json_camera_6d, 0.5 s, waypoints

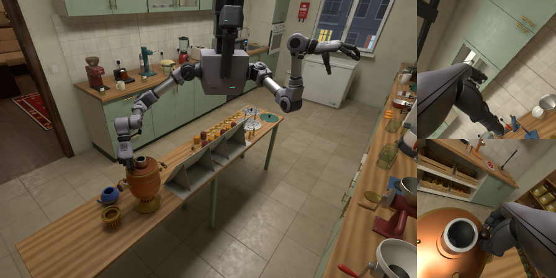R -403 144 1177, -4 83 56, 28 54 -79, 22, tips 15 32 124, 23 70 125, 5 67 124, -12 41 59, -27 38 54. L 577 -319 967, 67 71 23, -59 31 75, 96, tips 15 12 123, 26 -105 124, 5 -106 125, -16 -106 122, -40 -102 103. Base. Camera 1117, 4 -83 -55
{"right": {"position": [-0.403, 0.144, 1.177], "rotation": [0.958, -0.127, 0.257, 0.283, 0.544, -0.790], "gripper": 0.022, "thumb": [0.015, 0.032, 0.124], "index": [0.023, 0.070, 0.125], "middle": [0.005, 0.067, 0.124], "ring": [-0.012, 0.041, 0.059], "little": [-0.027, 0.038, 0.054]}, "left": {"position": [0.577, -0.319, 0.967], "rotation": [-0.462, 0.631, -0.623, -0.585, 0.311, 0.749], "gripper": 0.096, "thumb": [0.015, 0.012, 0.123], "index": [0.026, -0.105, 0.124], "middle": [0.005, -0.106, 0.125], "ring": [-0.016, -0.106, 0.122], "little": [-0.040, -0.102, 0.103]}, "base": [0.000, 0.000, 0.000]}

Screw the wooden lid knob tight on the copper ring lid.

{"right": {"position": [-0.405, 0.143, 1.176], "rotation": [0.359, -0.503, 0.787, 0.933, 0.229, -0.279], "gripper": 0.023, "thumb": [0.015, 0.033, 0.125], "index": [0.023, 0.072, 0.126], "middle": [0.005, 0.068, 0.125], "ring": [-0.012, 0.040, 0.066], "little": [-0.027, 0.038, 0.060]}, "left": {"position": [0.578, -0.319, 0.966], "rotation": [-0.462, 0.631, -0.623, -0.585, 0.311, 0.749], "gripper": 0.096, "thumb": [0.015, 0.012, 0.123], "index": [0.026, -0.105, 0.124], "middle": [0.005, -0.106, 0.125], "ring": [-0.016, -0.106, 0.122], "little": [-0.040, -0.102, 0.103]}, "base": [0.000, 0.000, 0.000]}
